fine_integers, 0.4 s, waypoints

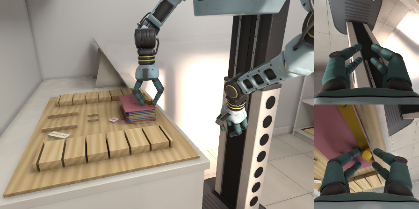R 346 -62 876, 1 8 -100, -84 54 4, 29, tips 18 -22 130, 19 23 130, -19 21 130, -19 -22 131. L 74 86 760, -31 -35 -88, 22 -93 29, 19, tips 19 18 131, 19 -18 131, -19 -18 131, -19 18 131. Base. Camera 666 633 1140, -43 -84 -34, -89 46 -2
34575,-6246,87575,-14777,27160,1042,2869,1843,-2235,12993,1857,2254,12986,-1857,2133,13015,-1857,-2153,13070,7393,8640,75989,27523,2408,-4982,1948,1857,1762,13074,1857,-1806,13085,-1857,-1806,13085,-1857,1808,13112,0,0,0

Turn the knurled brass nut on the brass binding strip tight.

34695,-5922,87800,-16034,26353,992,3182,1843,-2435,13093,1857,2354,13086,-1857,2486,13088,-1857,-2589,13114,7384,8636,75994,27530,2411,-4980,1989,1857,1782,13053,1857,-1836,13040,-1857,-1836,13041,-1857,1813,13039,-4,-1,-4
